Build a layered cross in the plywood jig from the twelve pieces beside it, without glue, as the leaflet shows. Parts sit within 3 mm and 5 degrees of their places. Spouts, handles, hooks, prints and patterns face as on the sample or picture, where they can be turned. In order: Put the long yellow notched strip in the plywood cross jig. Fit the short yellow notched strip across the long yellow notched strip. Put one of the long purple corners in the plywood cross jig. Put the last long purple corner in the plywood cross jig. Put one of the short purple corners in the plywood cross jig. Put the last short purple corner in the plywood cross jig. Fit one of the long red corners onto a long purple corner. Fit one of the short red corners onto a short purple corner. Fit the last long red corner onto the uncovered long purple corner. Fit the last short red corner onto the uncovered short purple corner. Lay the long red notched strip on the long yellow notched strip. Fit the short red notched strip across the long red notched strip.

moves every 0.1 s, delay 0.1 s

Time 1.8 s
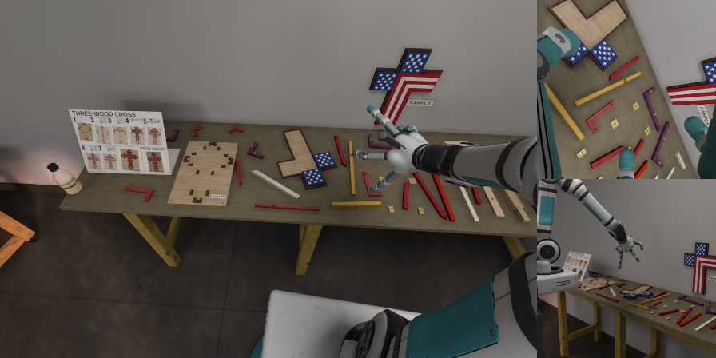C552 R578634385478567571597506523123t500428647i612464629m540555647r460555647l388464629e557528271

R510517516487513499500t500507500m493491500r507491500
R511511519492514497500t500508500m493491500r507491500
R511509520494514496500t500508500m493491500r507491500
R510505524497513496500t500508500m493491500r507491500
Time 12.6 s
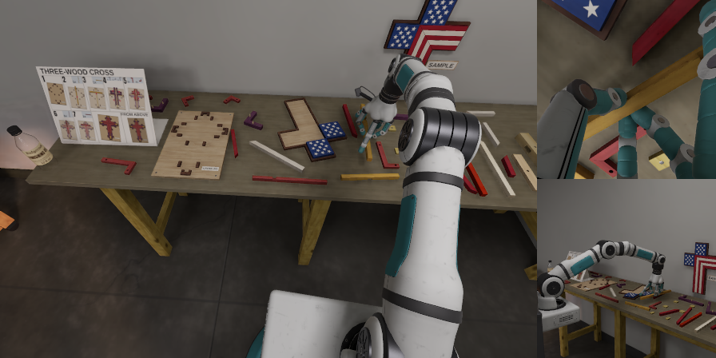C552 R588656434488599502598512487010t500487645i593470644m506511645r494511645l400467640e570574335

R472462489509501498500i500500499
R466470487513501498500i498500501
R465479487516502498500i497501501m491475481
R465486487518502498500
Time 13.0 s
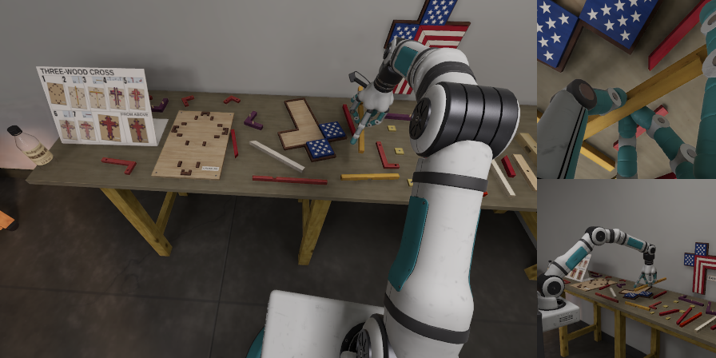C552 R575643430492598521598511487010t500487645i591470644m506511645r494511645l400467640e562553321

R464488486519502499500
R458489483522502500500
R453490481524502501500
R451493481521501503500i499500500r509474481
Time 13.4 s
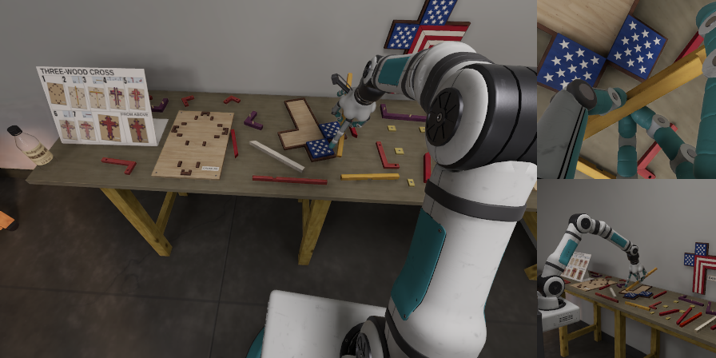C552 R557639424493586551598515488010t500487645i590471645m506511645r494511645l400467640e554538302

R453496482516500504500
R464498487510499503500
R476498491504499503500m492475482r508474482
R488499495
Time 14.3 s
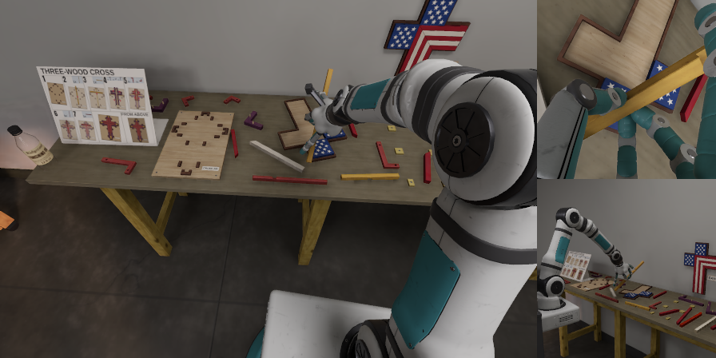C552 R539637418489576564597522491010t500487645i589471645m506511645r493510645l400467640e550534293

B514524508
B521536511
B526545514
Rm494474482r507474482 B529550516
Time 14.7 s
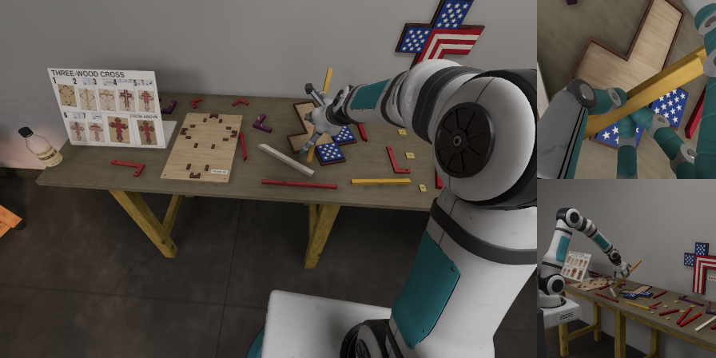C552 R539637419489576564597522491010t500487645i589471645m506511645r493510645l400467640e547534295

B531552517
B530551516
B527547515
B523540513
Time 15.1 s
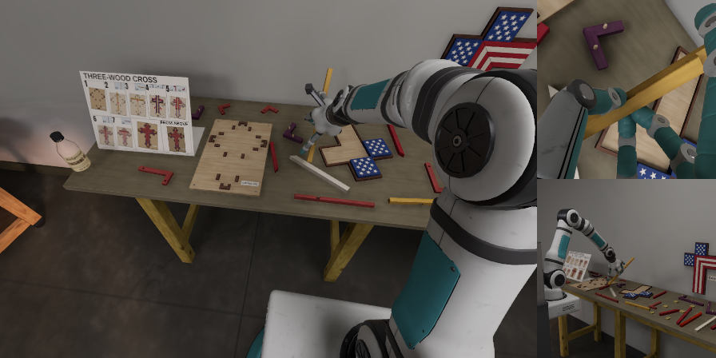C552 R540638418489576564597522491010t500486645i589471645m506510645r493510645l400467640e548534294

B518530510
B511518506
Rm495474483r506474483
hold
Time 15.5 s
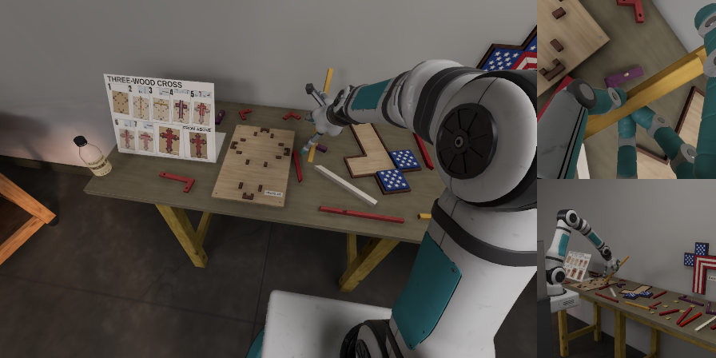C552 R540637418489576564597522491010t500486645i589471645m506510645r493510645l400467640e551534291

hold
hold
hold
hold
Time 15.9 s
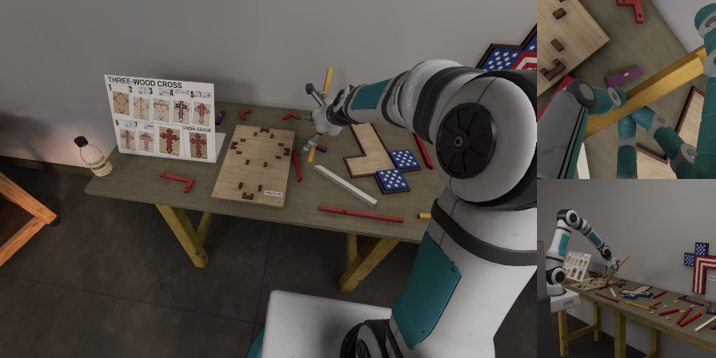C552 R540637418489576564597522491010t500486645i589471645m507510645r493510645l400467640e550534293

Rm496474483r505474483
hold
hold
R492499496500500501500
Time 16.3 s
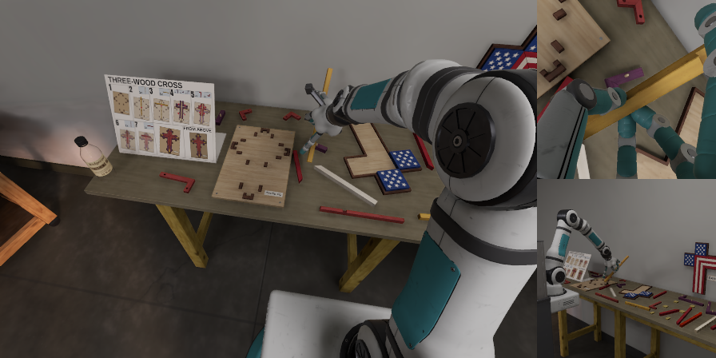C552 R540637418489576564597522491010t500486645i589471645m507510645r493510645l400467640e550534293

R482499493499499502500
R469498489495498502500
R458499487489497503500
R449501486482497502500r504474483
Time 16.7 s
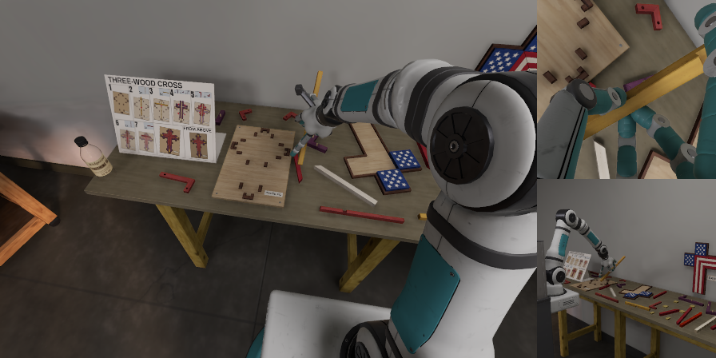C552 R526637414485580557597524492010t500486645i589471645m507510645r493510645l400467640e547534292

R446504485475498499500
R446507484472498496500
R447511485471498495500
R449520486475499494500
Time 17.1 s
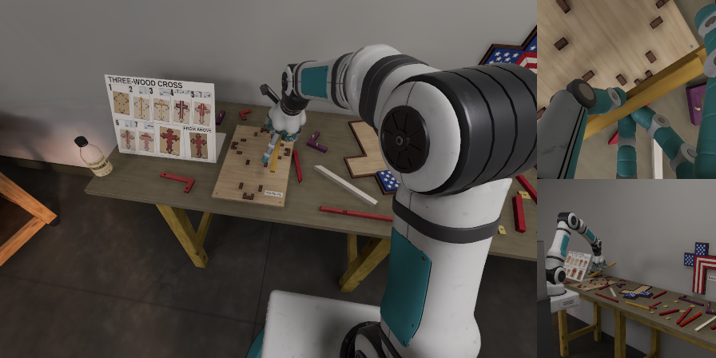C552 R503641407488597522598515487009t500487645i589471645m507510645r493510645l400467640e538540304

R454529487481499494500t500529477m485478481r516478480
R470538490489499497500t500518486m483487485r518487485
R486541494495500499500t500482513i524492484m497512506r503514507l487496489
R497526497t500476520m500514510r500515511
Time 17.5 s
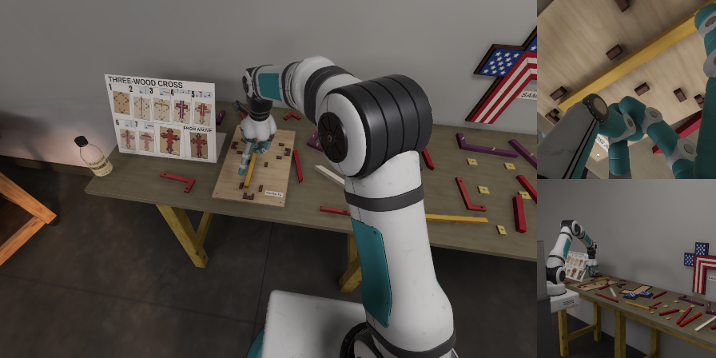C552 R490657402495600502599505485002t500511629i594470642m506495638r494494638l398467638e529551315

Rt500481518m498511508r502512509
Rt500490512m494505503r506505503
Rm491498502r509499502
Rt500503500i500500501m494495500r507495500l498500498
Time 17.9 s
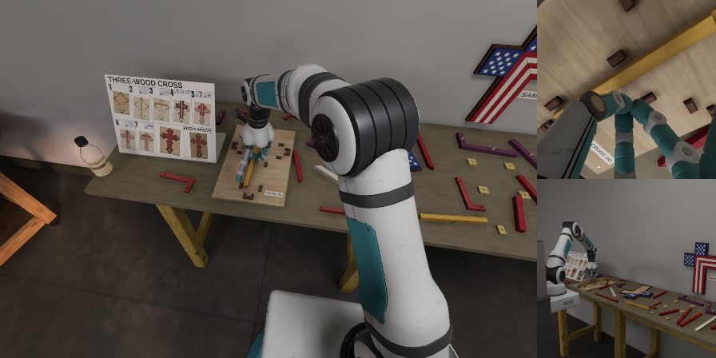C552 R490659402495600502599506485001t500495646i612464629m507507649r493507649l390464631e528551316

R500495503t500505498i498501503m495496496r506496496l501500500
R500489508500501499500i495501504l502501502
R499491521i495502505r505497495l501500501
R497497533501502498500i498501502
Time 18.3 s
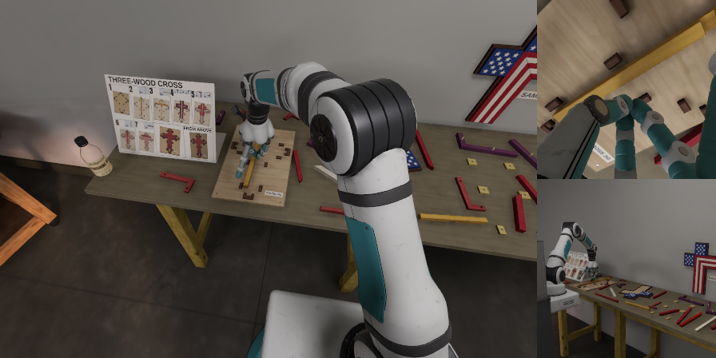C552 R489656407496600502599505484000t500497646i607465635m507507649r493507649l393465634e528554319

R498506531501502498500t500500499i502499498m497498497r503497497
R499512518t500491501i504499497m501503498r499503498l497499497
R500509507500500499500t500482502i504499497m505509499r495509498l496499496
R500503501t500482502m506510499r494511499
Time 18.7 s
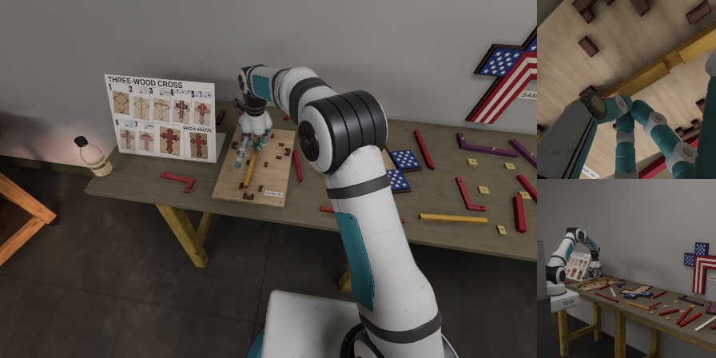C552 R488660416498600502598502483009t500488647i609465633m508510647r492509647l392465634e525562325

Rt500490500i504499496r495508500l497499498
Rl495498495
Ri504498496l496499496
R501502499l497499497
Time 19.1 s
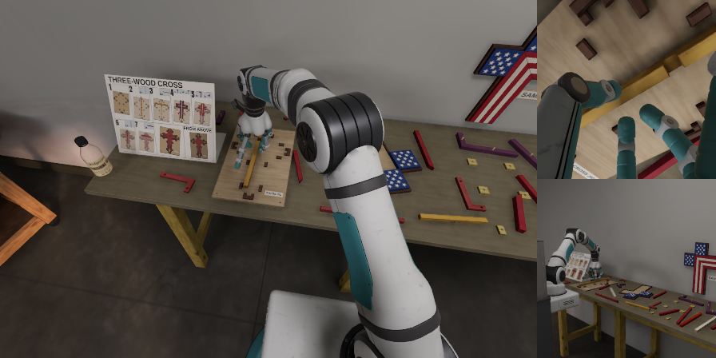C552 R488661416499600503598502483027t500478647i610464632m513518646r487517647l389464630e525563325

R501508499501500501500
R501511499i501500499
R501510499
R501507499
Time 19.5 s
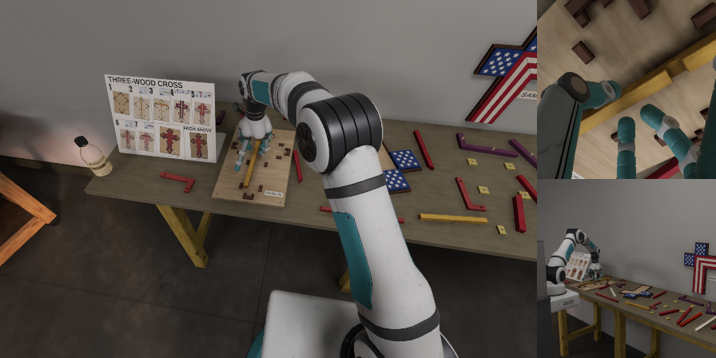C552 R488665416498600503598503483028t500478647i612464630m513518647r487517647l387463629e525564326

R501504499
Ri502499498
R501500499
Rt500503500m499498500r502498500
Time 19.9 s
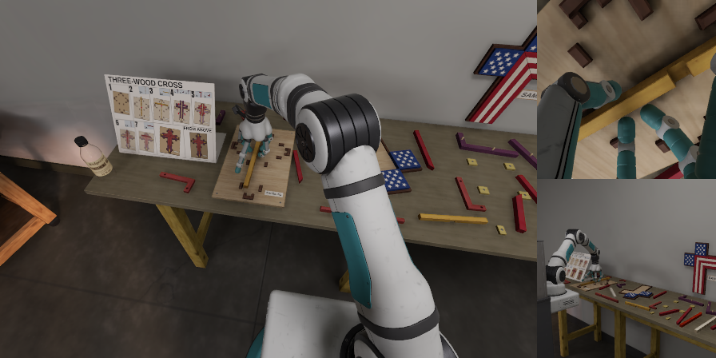C552 R488666416498600503598503483028t500478647i612464630m513518647r487517647l387463629e525564326

Rt500505500m497496500r503496500
Rt500505500r503496500
Rt500505500m497496500r503495500
Rt500505500m497496500r503495500
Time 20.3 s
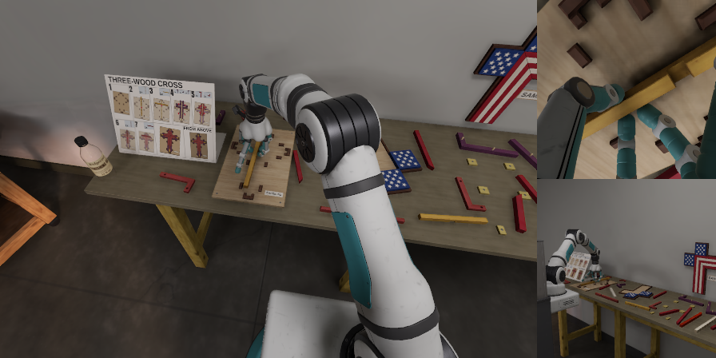C552 R488667416498600503598503483018t500484647i613463629m510514647r490514647l387463629e525564326

Rt500502500m497496500r503495500
Rt500503498m499498499r502497498
Rt500516490i498501502m492489492r509488491l503501503
Rt500528480i495502504m487481484r514480483l506502505
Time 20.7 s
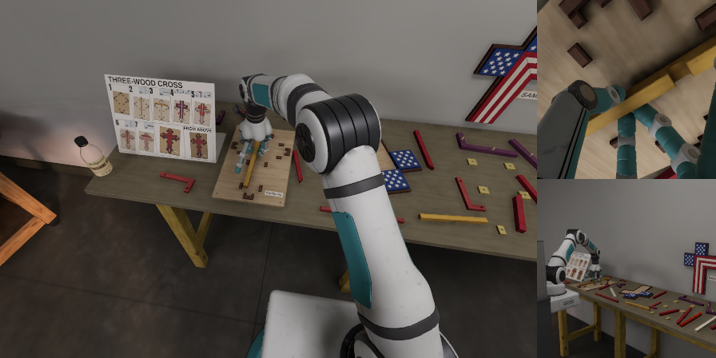C552 R488667416498600503598503483013t500485647i613463629m508512646r493511647l388463630e525564326

Rt500533474i493502506m484476479r516475478l506502505
Ri494502505l506502505
Ri494502505m486477481r514475479l506502505
Ri494502505l506502505
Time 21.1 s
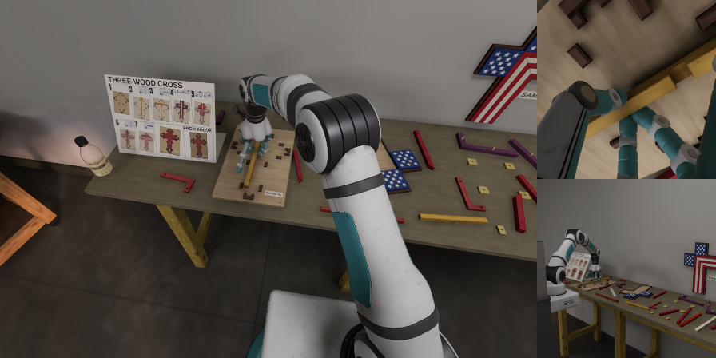C552 R488667416498600503598503483010t500487646i605466636m506511645r494511646l395466636e525564326

Ri494502504m487477481l506502504
Ri494502504l506502504
Rr513474479l506502504
R501497499i495502503m487476481l506502504
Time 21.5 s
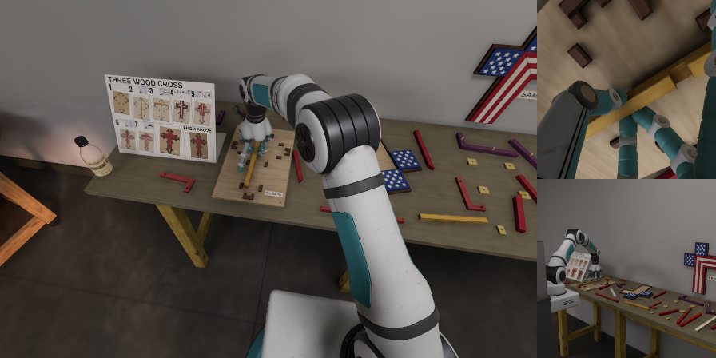C552 R488667416498600503598503483010t500487646i598468641m506511645r494511646l402468641e525564326

R501494499
R500490499
R501485497i497501502m488476481
R502476492
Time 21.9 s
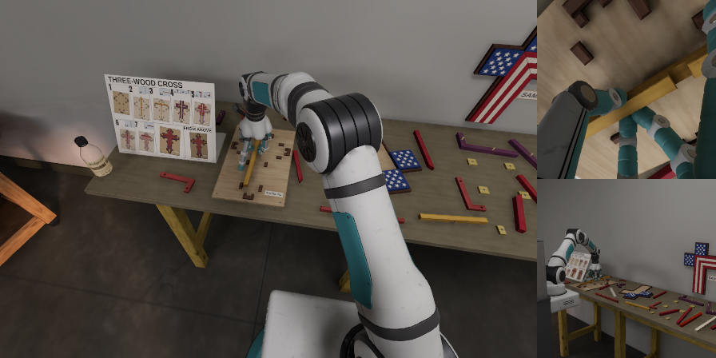C552 R488663416498600503598503483010t500487646i594470643m506511645r494511646l407470644e525563325

R503476487499499499500
R504492482497499499500r512473479l499500499
R505511482496499499500i500500499m489476481
R503516489
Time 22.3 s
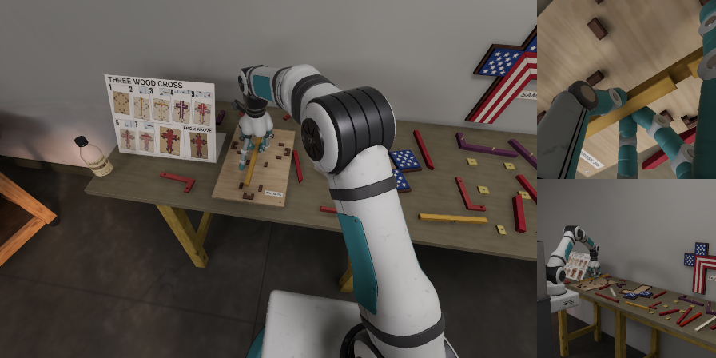C552 R490660409499600500599501484010t500487646i592470644m507511645r494511646l407470643e526558322

R501514496i499500500r511473479l502501501
Ri497501501l503501501
R501501499
Rm490475481l503501501
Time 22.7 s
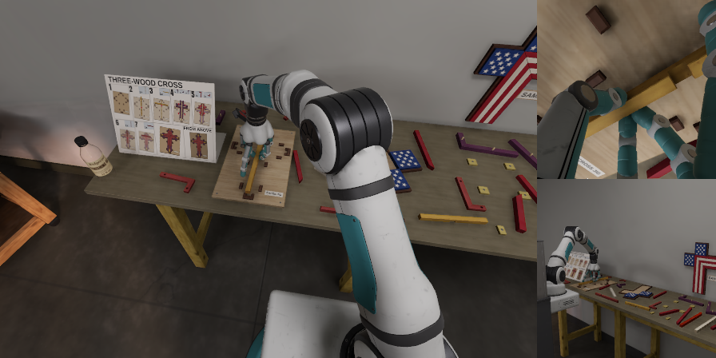C552 R490664409499600499599501484010t500487646i590471645m507511645r494511646l409471644e526559323

hold
hold
R501499499500499501500
R501500499
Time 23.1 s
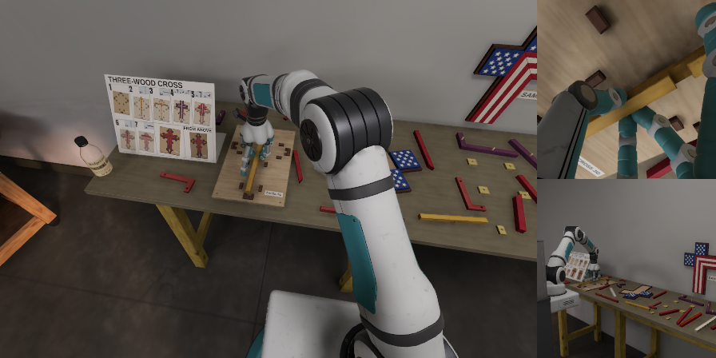C552 R490664409499600499599501485010t500487646i589471645m507511645r494511646l411471645e526559323

R501502499
R501503499m491475482r510473479
R501503499
R501503499
